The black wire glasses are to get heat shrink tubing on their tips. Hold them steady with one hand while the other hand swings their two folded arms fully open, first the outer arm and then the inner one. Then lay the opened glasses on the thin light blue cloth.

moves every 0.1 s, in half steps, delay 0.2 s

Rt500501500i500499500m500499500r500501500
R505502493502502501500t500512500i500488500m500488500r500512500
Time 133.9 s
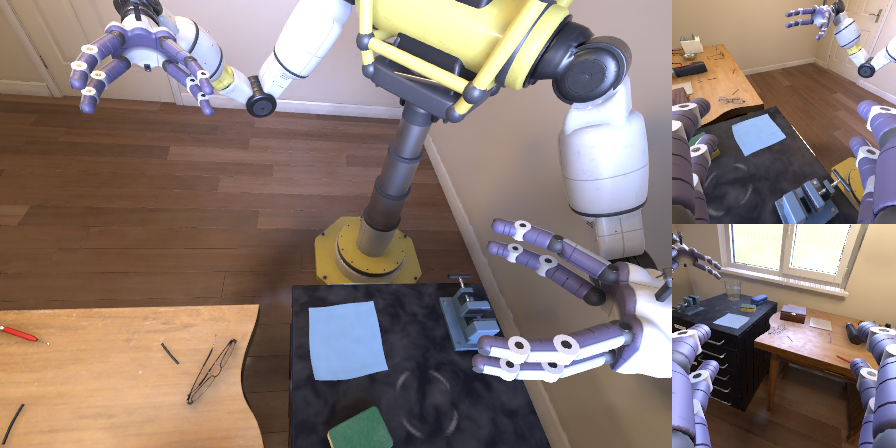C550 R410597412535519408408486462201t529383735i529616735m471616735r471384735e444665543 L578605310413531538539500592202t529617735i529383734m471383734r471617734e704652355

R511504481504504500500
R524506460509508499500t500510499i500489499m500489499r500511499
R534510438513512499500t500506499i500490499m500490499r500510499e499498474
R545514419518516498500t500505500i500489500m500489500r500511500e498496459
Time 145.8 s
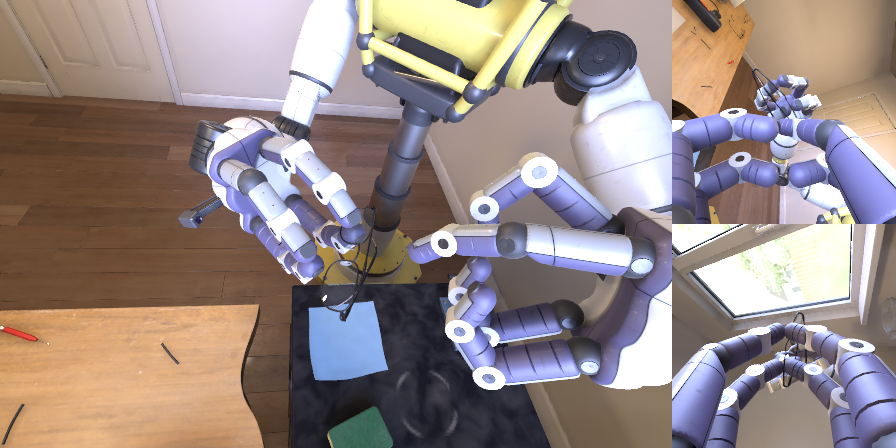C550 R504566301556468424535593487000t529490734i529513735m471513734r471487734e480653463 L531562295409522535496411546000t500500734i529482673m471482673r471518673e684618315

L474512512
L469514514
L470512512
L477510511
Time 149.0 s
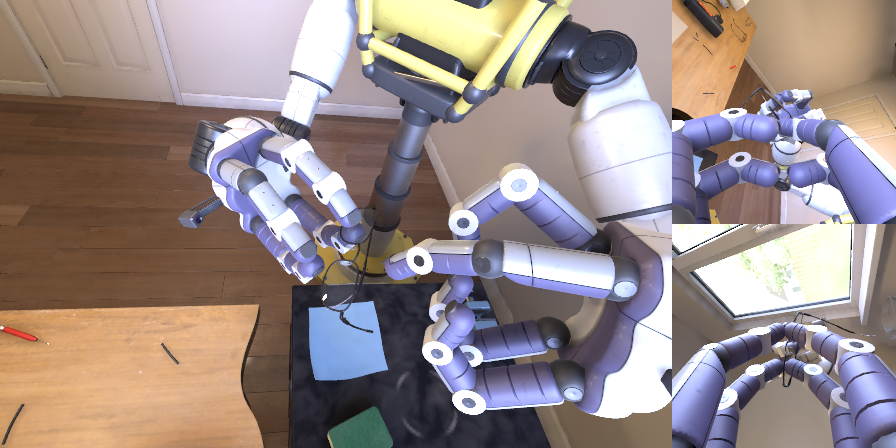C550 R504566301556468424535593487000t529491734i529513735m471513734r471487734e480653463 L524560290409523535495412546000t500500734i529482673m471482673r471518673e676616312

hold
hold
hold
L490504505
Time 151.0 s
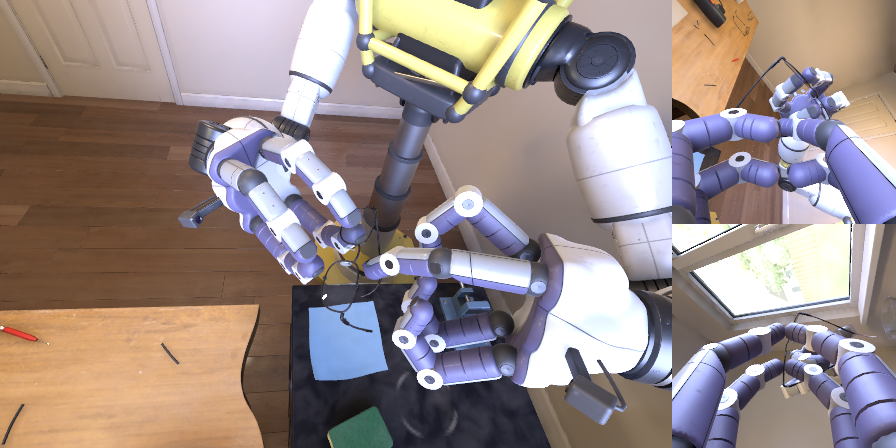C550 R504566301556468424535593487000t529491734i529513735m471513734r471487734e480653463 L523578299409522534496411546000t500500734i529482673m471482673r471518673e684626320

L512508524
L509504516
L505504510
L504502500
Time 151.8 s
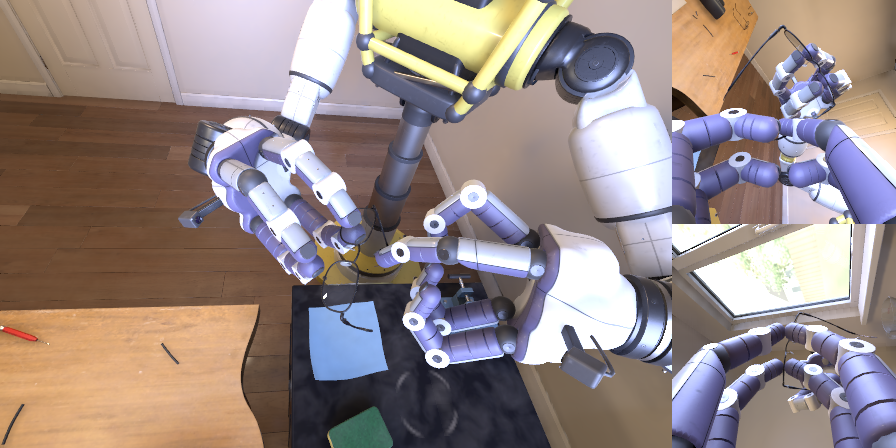C550 R504566301556468424535593487000t529491734i529513735m471513734r471487734e480653463 L529579303409522535496411546000t500500734i529482673m471482673r471518673e690627323

L547480473
L539482481
L526490488
L511496493
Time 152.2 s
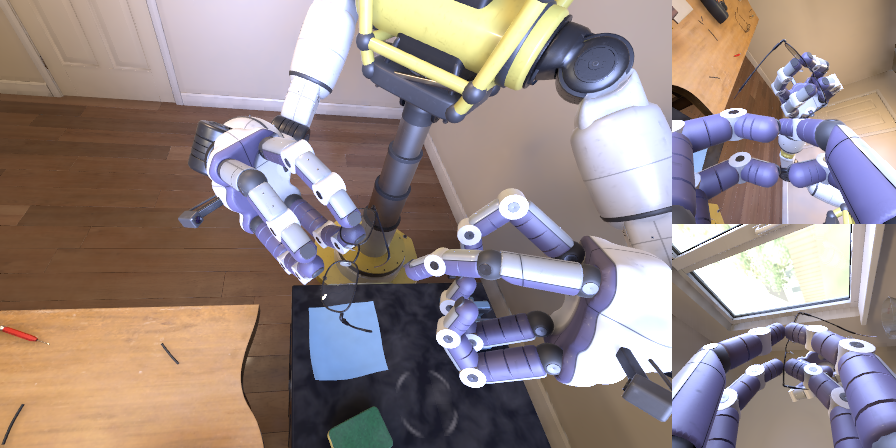C550 R505566301556468424535593487000t529491734i529513735m471513734r471487734e480653463 L537576298409522535496411546000t500500734i529482673m471482673r471518673e694624323

hold
hold
hold
hold
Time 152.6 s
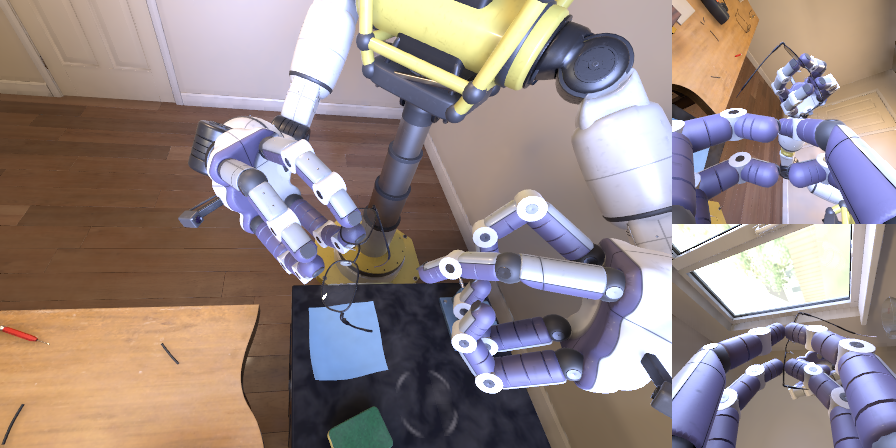C550 R504566301556468424535593487000t529491734i529513735m471513734r471487734e480653463 L538575297409522535496411546000t500500734i529482673m471482673r471518673e695623323

R502502501500500504500 L509494499
R506506502500498511500 L523486496
R511512504501496520500 L541476492e518492504
R515520506502494529500 L553468490e524488505
R515524506503492533500 L562462489
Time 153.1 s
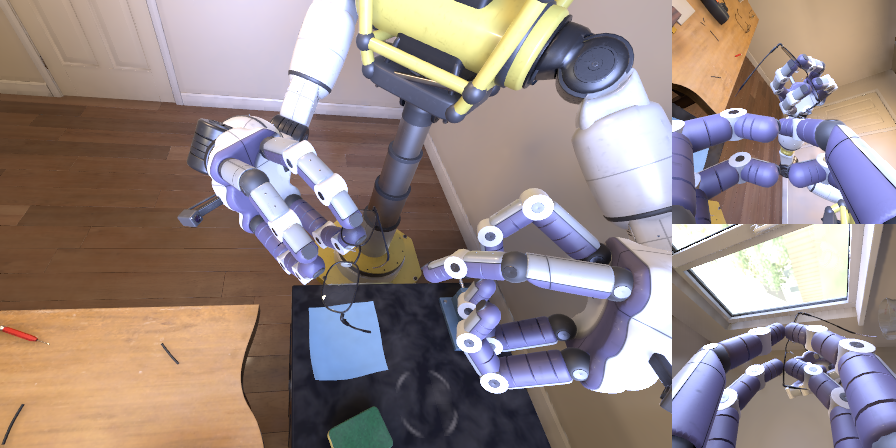C550 R505567301558471424530594488000t529491734i529513735m471513734r471487734e477652463 L542573296409522535496411546000t500500734i529482673m471482673r471518673e697622323

R517526506501492537500 L567458487
R519524507501492537500 L564460488
R521526508503490537500 L560464488
R518524509503490537500 L545474493
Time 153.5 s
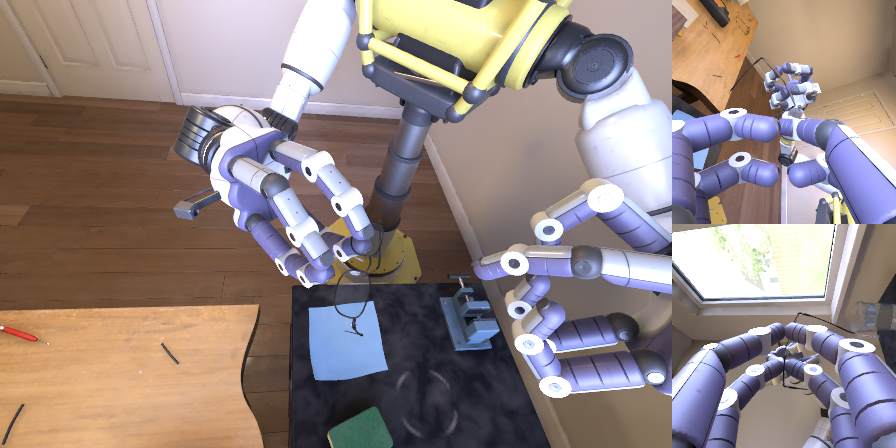C550 R510573303568490427504599489000t529491734i529513735m471513734r471487734e466646463 L557564293409522534496411546000t500500734i529482673m471482673r471518673e705618325

R519524507502492539500e454454485 L530482494
R521524508503492537500e461454485 L513490499
R521526506505490538500e461450483
R521526508504490540500
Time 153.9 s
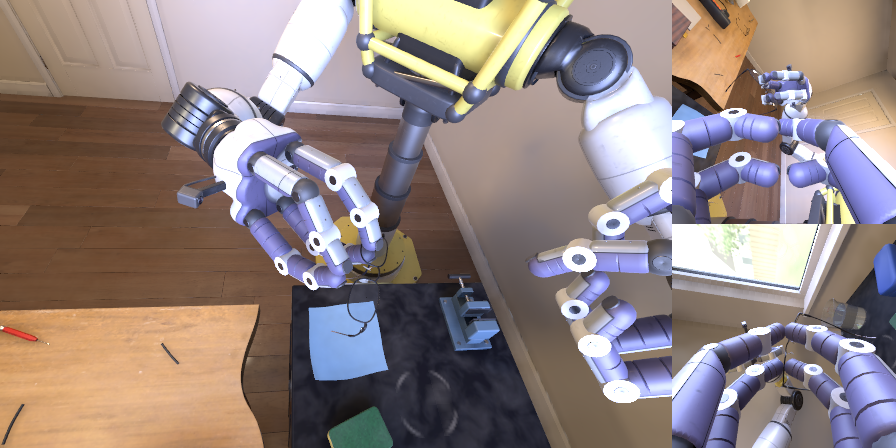C550 R514579304571507430480597490000t529491734i529513735m471513734r471487734e456637461 L564560292409522535496411546000t500500734i529482673m471482673r471518673e708615325

R521524508503492537500
R522524508503492537500
R522524508503492537500
R523524507503492537500
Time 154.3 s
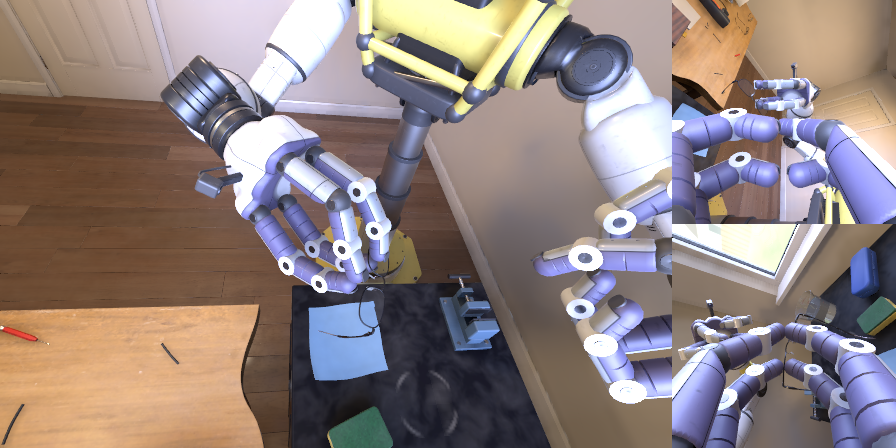C550 R519587306570531435452587489000t529491734i529513735m471513734r471487734e449627457 L564560292409522535496411546000t500500734i529482673m471482673r471518673e708615325

R523526507503492537500
R525526507503492537500
R525526507503492537500
R525526507504492540500i500497499
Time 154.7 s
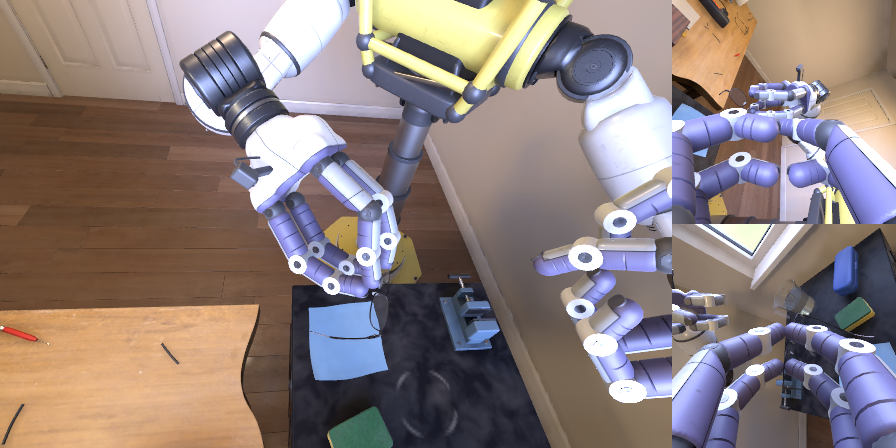C550 R523592308564547439433574487000t529491734i529513735m471513734r471487734e445617454 L564560292409522535496411546000t500500734i529482673m471482673r471518673e708615325

R522524508505492538500e500446470
R522524508503492537500
R525526507503492537500
R527526508503492537500
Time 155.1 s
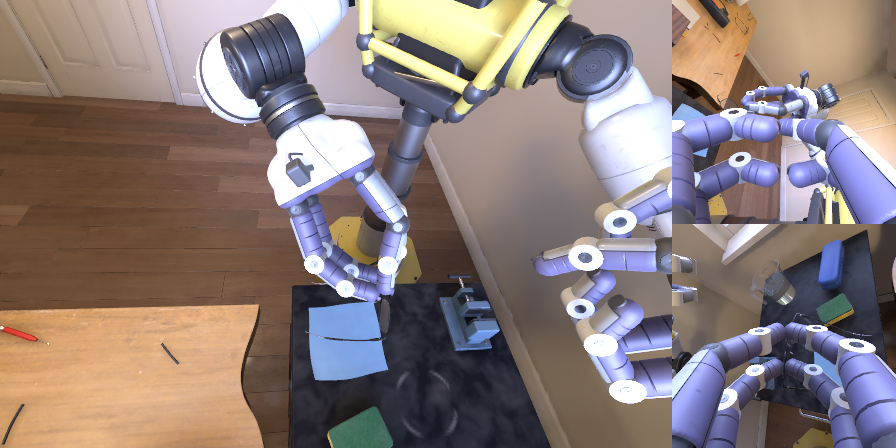C550 R528599310551565443416552484000t529491734i529513735m471513734r471487734e444606448 L564560292409522535496411546000t500500734i529482673m471482673r471518673e708615325

R529528509503490537500
R527534508503492537500
R523542507504492536500
R525564507504492536500e523480479
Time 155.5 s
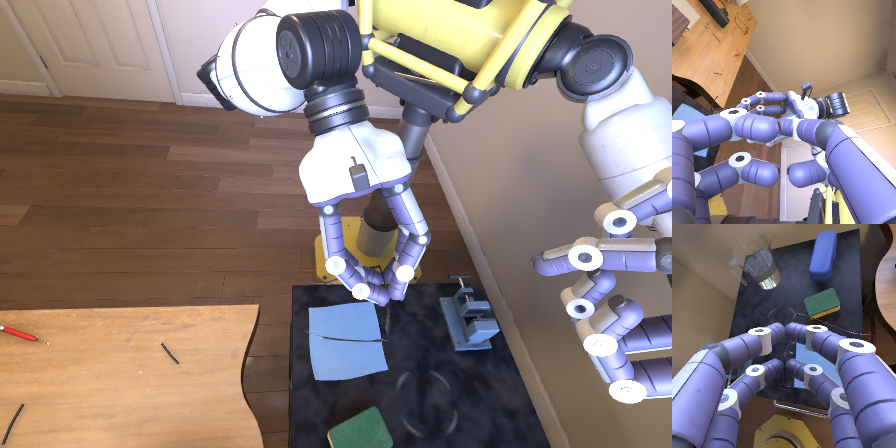C550 R533606311535577446406528479000t529491734i529513735m471513734r471487734e447596442 L564560292409522535496411546000t500500734i529482673m471482673r471518673e708615325

R521586506503494531500e525502486
R515596506500496522500e517522496
R509594504501498513500e509532505
R505584504502498507500e505536510
